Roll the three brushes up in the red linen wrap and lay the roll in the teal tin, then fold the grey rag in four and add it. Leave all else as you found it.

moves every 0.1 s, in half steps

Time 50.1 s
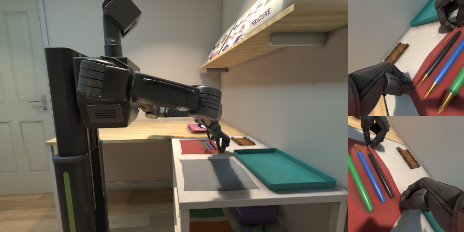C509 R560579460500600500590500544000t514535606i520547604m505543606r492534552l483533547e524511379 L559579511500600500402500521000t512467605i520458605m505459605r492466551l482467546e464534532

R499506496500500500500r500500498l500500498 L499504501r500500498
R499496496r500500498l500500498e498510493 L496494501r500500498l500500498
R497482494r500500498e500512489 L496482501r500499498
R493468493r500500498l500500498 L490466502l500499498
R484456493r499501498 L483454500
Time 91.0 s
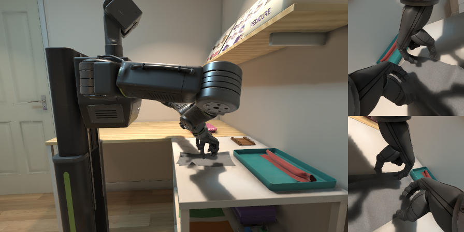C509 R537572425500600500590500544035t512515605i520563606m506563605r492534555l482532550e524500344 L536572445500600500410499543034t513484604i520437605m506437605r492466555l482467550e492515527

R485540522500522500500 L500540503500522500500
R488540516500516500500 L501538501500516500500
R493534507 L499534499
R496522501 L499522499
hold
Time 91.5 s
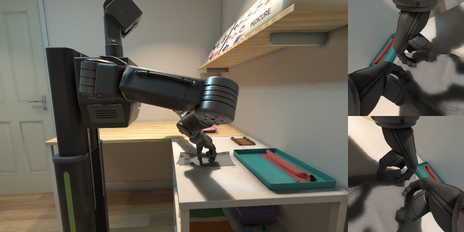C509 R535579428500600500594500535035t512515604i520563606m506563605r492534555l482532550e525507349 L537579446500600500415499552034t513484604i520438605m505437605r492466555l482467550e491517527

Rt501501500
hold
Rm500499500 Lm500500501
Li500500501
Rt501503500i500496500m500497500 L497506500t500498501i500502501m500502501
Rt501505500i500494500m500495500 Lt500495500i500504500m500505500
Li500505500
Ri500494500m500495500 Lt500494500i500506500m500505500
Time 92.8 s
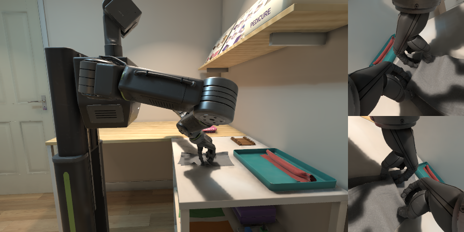C509 R535579428500600501594500535019t512522605i521555606m505553605r492534555l482532550e525508349 L537579445500600500415500553018t512476605i521444606m506446605r492466555l482467550e491517527

Rt501505500m500495500 Lt500494500m500506500
Rt501506500m500494500 Lt500494500i499501499m500506500
Rt501506500m500494500 Lt500493500m500506500
Rt500506500m500494500 Lt500493499m499502499
Rt500506499m499499499 Lt500493499
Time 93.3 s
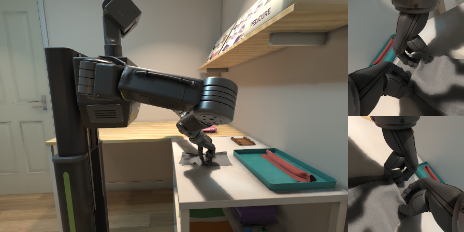C509 R535579428500600500594500535011t512528605i520554605m506548606r492534555l482532550e525507349 L536579445500600500415500553008t512470605i520446605m506452606r492466555l482467550e491517527

Rt500507499 Lt500493499
Rt500506499 Lt501494498i500503499m500503499
Lt502485494i499508498m500508497r500500499l500500498
Rt501502500 Lt503477488i498513496m499512494r500500498
Rt502509496i499494498m500495498r500500499l501500499 Lt503476487i498514495m499513493l501500498
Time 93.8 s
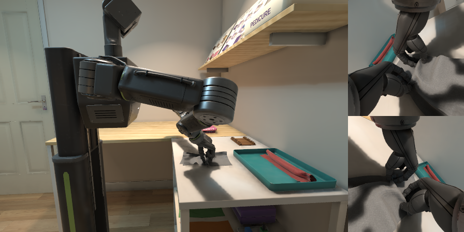C509 R535579428500600500594500535006t512533605i520554605m505549605r492534555l482532550e525507349 L536579445500600500415500553000t513463603i520448605m504453605r492466554l482467549e491517527

Rt503519492i499490497m500491496r500500497l501500498 Li498512496m499513494r500500498l501500498
Rt504525488i498487496m499488494 Lr500500498
Rl501500498 Lr500500498l500500498
Rr500500498l501500498 Lr500500498l500500498
Rt503520489r500500498 Lr500500498
R499504496r500500498l500500498 L499504501m502508495r500500498l500500498
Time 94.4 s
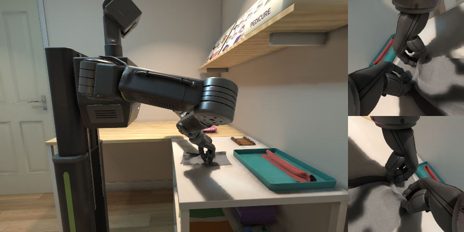C509 R535579428500600500594500535000t513538603i519551605m504548604r492534551l483533547e525508349 L536579445500600500415500553000t514461603i520448605m502457603r492466550l482467546e491517527

R499494496m500488494r500500498l500500498 L499494501t502480489r500500498
R500480497r500500498 L499480501r500500498l500499498
R503460497i499489496r500500498l500501498e504470496 L501460501r500499498
R503444497r500501498e506458494 L504444499
R501442499e508442497 L503442497l500499499
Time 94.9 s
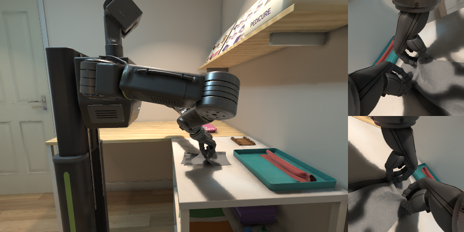C509 R535573428500600500594500535000t514538603i520551605m505547604r492534549l482533544e525504349 L537573446500600500415499552000t515460602i520448605m502458603r492465548l482466543e491515527

R501450499l500501499e507442504 L503450497r499499499
R501466499r500501499e506452506 L501466499
Lr499499499l500499500
Rl500501499
Rr499501499 Lr500499500
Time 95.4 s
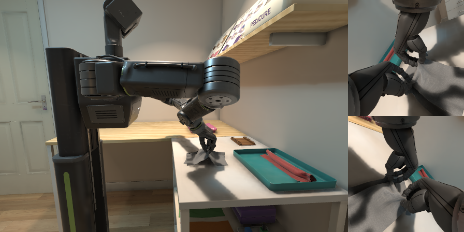C509 R536568428500600500594500535000t514538603i520551605m505547604r492535548l482535543e526496349 L537568446499600500415499552000t515460602i520448605m502458603r491464547l482465543e492512528

hold
hold
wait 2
R501486490500498500500 L501486490500498500500
R507470479500494500500 L502470480500494500500e521488487
R512446464500490500500 L506446465500490500500
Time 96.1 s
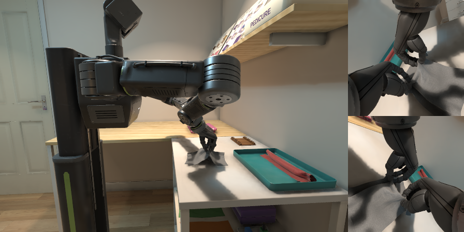C509 R536566427500600500593500536000t514538603i520551605m505547604r491536547l482535543e526495348 L538566445499600500414499551000t515460602i520448605m502458603r491464547l482465543e493512527

R516428452500486500500 L506428450500486500500
R520414442500482500500 L509414442501482499500
R526410439500482500500e463430417 L513410440501482499500e563458446
R541424445501482499500e463440429 L532424447501484499500e561442445
R563446458501486499500 L554448458500486500500e554434449
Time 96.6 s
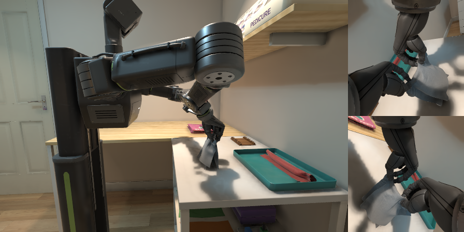C509 R541551416500600500589500546000t514538603i520551605m505547604r491536547l482535543e521483333 L541551434500600500409500542000t515460602i520448605m502458602r491464547l482465543e504505519

R583482474 L579482476e540452458
R599508490500496500500 L595508491e529476464
R606524499 L605522501499498499500e519506471
R609528505 L608526506e516520471
R608524506 L609526508e518522467
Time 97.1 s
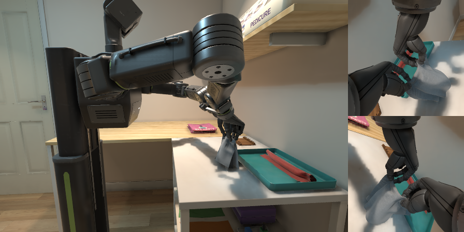C509 R560551414499600500587501549000t514538603i520551605m505547604r491536547l482535543e520482333 L559551431499600500408499538000t515460602i520448605m502458602r491464547l482465543e510501511

R608522506500500497500 L608524509499500496500e520520461
R606526505503500494500 L608526509498500493500e519516463
R603532505504500490500 L605532509498500490500
R601540505505500489500 L601540508496500487500
R598546505508500486500 L596546509495500485500
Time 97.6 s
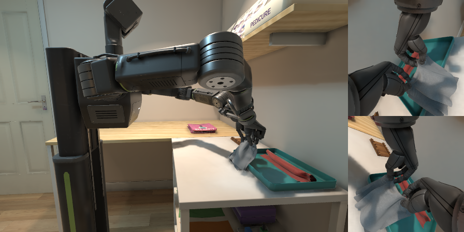C509 R581557415502600502587497550000t514538603i520551605m505547604r491536547l482535543e524487341 L580557433502600499408502538000t515460602i520448605m502458602r491464547l482465543e514504504

R592550505510500484500 L592550511493500482500
R588552504510502481500e514558552 L588552510494500480500
R582554504510502481500 L584554508493500479500
R576554504510500481500 L578556508493500479500
R564556503508500483500 L565556507493500482500
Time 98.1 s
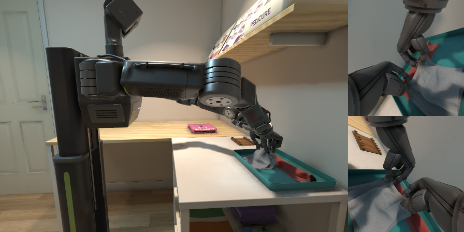C509 R600567416513599508586485549000t514539602i520551605m505547604r491536547l482535543e526498350 L598566434513599494409515538000t515459602i520448605m502458602r491464547l482465543e516511495

R550554503507500484500 L551556508494500483500
R527550501 L528550505
R507542501 L510542504
R496528501 L497528503
hold
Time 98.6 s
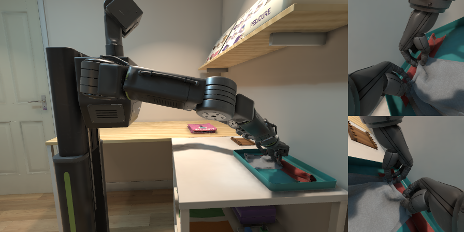C509 R606576417519598511585478549000t514539602i520551605m505547604r491536547l482535543e526507356 L605575435520598491410522537000t515459602i520448605m502458602r491464547l482465543e516517489

R494506500
hold
hold
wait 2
R496494499t502519490m499489495 L497494500t501482490m502506497
R496484499t501509496i499496499m500497498r500500501l500500501 L497486500t499493496i499505498m502499500r500500501l500500501
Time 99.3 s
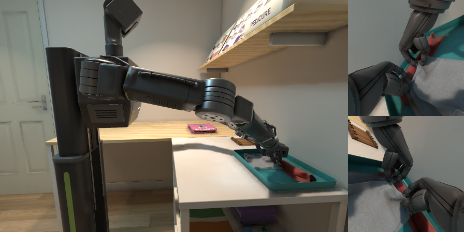C509 R606576417519598511585478548000t514539602i520551605m505547604r491536547l482535543e526507356 L605576435521598492410522537000t515459602i520448605m503458602r491464547l482465543e516518489

R496468499t499487502i500510501m500512501r500499503l501498505 L497468500t498515502i499492500m502483503r500501502l500501502
R494450500t499471502i500519501m501520501r500498507l500499505 L496450501t496531502i499483500m501473502r500502507l501502506e506472514
R484432496500502500500t499467502i500520500m500522501r500499504l501498506e504454473 L485432505t496535502i499482500m501473502r500501504l500502504e505460530
R472422489500502503500t499478500i500512499m500515500 L470422510501498504500t498523501i500488500r500501503e499456541
R446420473496506507500r500500502 L445420519503494508500t500509500m500494500r500500502l500500501e490456560
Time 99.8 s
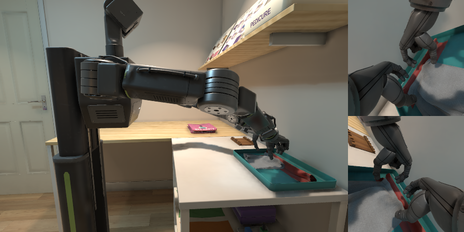C509 R605567416519598511585478548047t513510605i520570605m505569605r491534552l482533549e526501352 L603567435520598492410522537048t513490604i519430605m505430605r491465552l481467548e516512494

R424424460495508511500t500498500i500501500m500502500l500500501 L421424530504492513500t500502500m500499500l501500501
R406426451493510516500 L405426536506490514500
R399428447492510517500r500500502 L395428540506490517500r500500501l500500501
R394430445490510519500e466436420 L390430542507490518500r500500501l500500501
R394432445490510519500e463436429 L390432542506490520500l500500501
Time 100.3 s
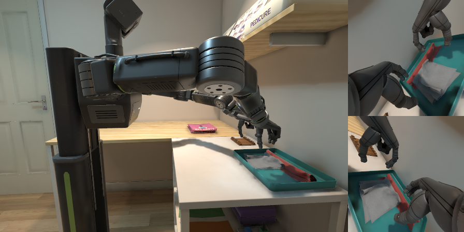C509 R588552407511599505589487543051t513508605i520571605m505571605r491534555l482533550e522488335 L586552442512599496406513532051t513492604i520429605m505429605r492466554l482467549e511504510

R400436448492510517500e462442436 L395436540506490520500r500501501
R409442451492510517500e464450446 L403440537505490518500
R424452460495508514500 L421450530505492515500
R444464471496506513500 L442464522503494511500
R466478484 L465478513
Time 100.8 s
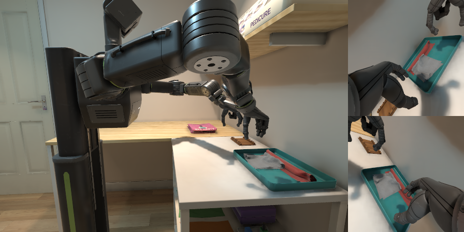C509 R572542398503600501592497538050t513508605i520571605m505571605r491534556l482533550e515479324 L569542448503600499404503526051t513492604i520429605m505429605r492466555l482467550e504497520

R483490492
hold
hold
hold
hold
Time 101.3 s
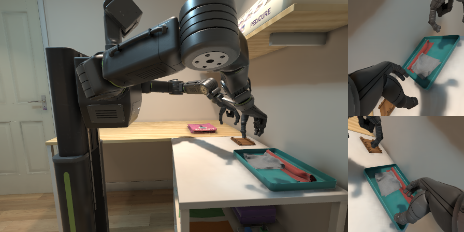C509 R570541397500600500593500537050t513508605i520571605m505571605r491534556l482533550e514478323 L566540450500600500403500525051t513492604i520429605m505429605r492467555l482467550e503497521

L497498500
hold
hold
L497498500
hold
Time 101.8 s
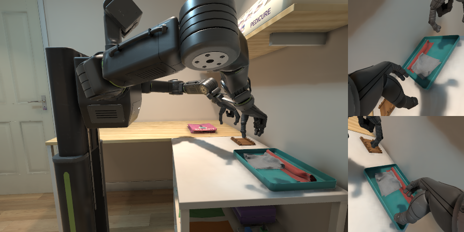C509 R570540397500600500593500537050t513508605i520571605m505571605r491534556l482533550e514478323 L566540450500600500403500525051t513492604i520429605m505429605r492467555l482467550e503497521

done
